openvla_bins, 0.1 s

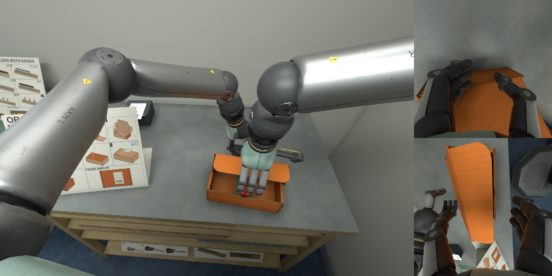R 124 84 559, 4 52 85, -21 84 -50, 116, tips 0 -73 145, 23 61 147, 0 60 147, -23 61 147. L 148 39 768, 35 63 69, 91 -6 -41, 39, tips 0 29 145, 23 -28 147, 0 -28 147, -23 -28 146. Base. Camera 686, 0 -68 -73

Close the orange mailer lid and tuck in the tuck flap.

128 128 128 128 128 128 214 128 128 128 128 125 128 128 125 128 128 125 128 128 128 128 128 128 128 81 128 128 128 128 128 128 128 128 128 128 128 128 128 128 128
